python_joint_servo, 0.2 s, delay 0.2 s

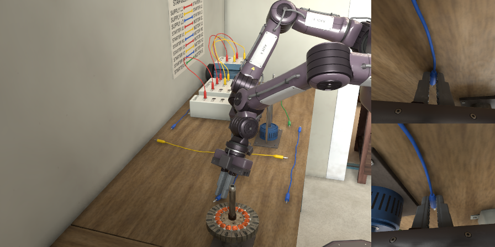R joints 109 13 -145 86 -75 25 -90, 462 -272 19, -27 -45 -85, 86 -50 0, 11. L joints 102 3 -133 74 -67 -5 -151, 610 139 18, 36 38 -85, -73 68 0, 10. Torso joints 691. Base. Camera 683 1016 667, 2 -90 -43, -100 0 -5
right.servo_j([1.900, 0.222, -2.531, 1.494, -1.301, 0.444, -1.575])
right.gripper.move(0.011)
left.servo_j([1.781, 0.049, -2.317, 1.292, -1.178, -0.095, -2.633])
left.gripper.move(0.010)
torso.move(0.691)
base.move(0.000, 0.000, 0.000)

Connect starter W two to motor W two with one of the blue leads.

right.servo_j([2.122, 0.441, -2.503, 1.625, -1.268, 0.436, -1.662])
right.gripper.move(0.000)
left.servo_j([1.839, -0.018, -2.199, 1.135, -1.294, 0.186, -2.581])
left.gripper.move(0.000)
